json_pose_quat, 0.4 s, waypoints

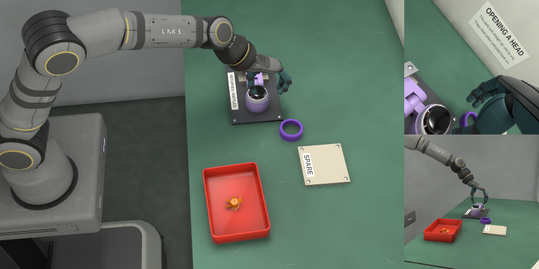R 568 140 87, 3 -4 -100, 100 0 3, 44, tips 12 11 105, 18 67 106, 3 67 105. Camera 439 -635 979, -2 60 -80, 100 -6 -7
{"arm": {"position": [0.568, 0.140, 0.087], "rotation": [0.024, 0.706, 0.708, -0.003], "gripper": 0.044, "thumb": [0.012, 0.011, 0.105], "index": [0.018, 0.067, 0.106], "middle": [0.003, 0.067, 0.105]}}

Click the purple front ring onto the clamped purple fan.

{"arm": {"position": [0.615, 0.080, 0.075], "rotation": [0.010, 0.706, 0.708, 0.007], "gripper": 0.063, "thumb": [0.012, 0.001, 0.104], "index": [0.018, 0.077, 0.106], "middle": [0.003, 0.077, 0.105]}}
